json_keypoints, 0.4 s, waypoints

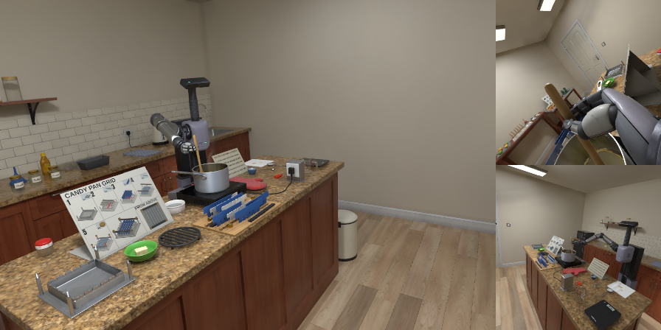R 689 -337 296, 86 51 -5, 50 -86 -4, 10, tips 16 25 105, 18 48 106, 5 46 105, -9 37 46. Base. Camera 2352 -1130 657, -80 54 -26, 58 81 -8
{"arm": {"points": [585.8, -397.5, 301.7, 681.7, -324.1, 296.1, 696.6, -349.6, 295.0], "thumb": [15.7, 24.8, 104.7], "index": [18.2, 48.1, 105.7], "middle": [4.6, 46.0, 105.5], "ring": [-8.5, 36.7, 46.5]}, "base": [0.0, 0.0, 0.000]}

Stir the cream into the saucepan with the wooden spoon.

{"arm": {"points": [682.0, -369.0, 301.4, 780.4, -299.9, 295.4, 790.5, -317.2, 294.7], "thumb": [17.2, 52.3, 93.2], "index": [16.2, 30.0, 97.1], "middle": [4.6, 36.5, 99.9], "ring": [-8.5, 36.7, 46.4]}, "base": [0.1, -0.2, 0.000]}
